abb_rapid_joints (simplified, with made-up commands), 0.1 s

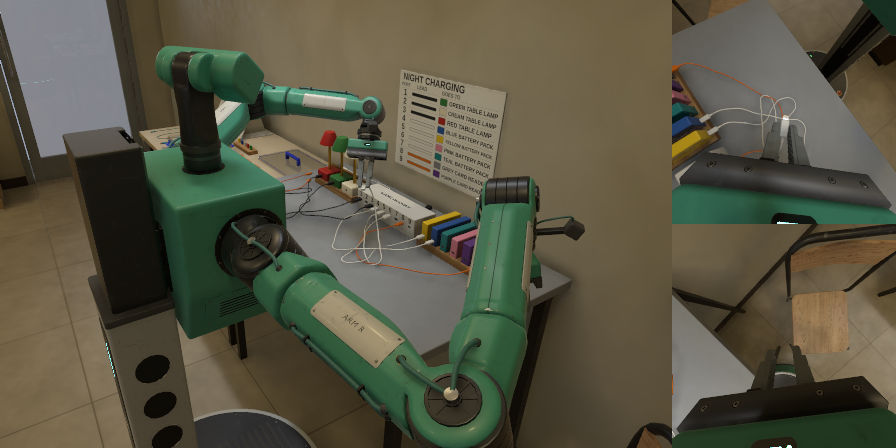R joints 122 90 -100 125 -91 102 -112, 427 -485 217, 21 -14 -97, -57 -82 0, 25. L joints 109 40 -104 92 134 -86 -86, 553 144 205, -36 -35 -87, -71 70 1, 12. Torso joints 536. Base. Camera -223 -883 723, 49 74 -45, 83 -55 1
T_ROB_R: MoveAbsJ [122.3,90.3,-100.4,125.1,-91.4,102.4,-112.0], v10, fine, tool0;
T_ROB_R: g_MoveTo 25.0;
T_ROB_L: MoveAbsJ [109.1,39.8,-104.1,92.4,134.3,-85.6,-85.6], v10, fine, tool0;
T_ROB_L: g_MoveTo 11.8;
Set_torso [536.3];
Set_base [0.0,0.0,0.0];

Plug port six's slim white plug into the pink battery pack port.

T_ROB_L: MoveAbsJ [110.2,39.9,-105.0,95.6,132.9,-74.7,-67.7], v200, fine, tool0;
T_ROB_L: g_MoveTo 2.8;
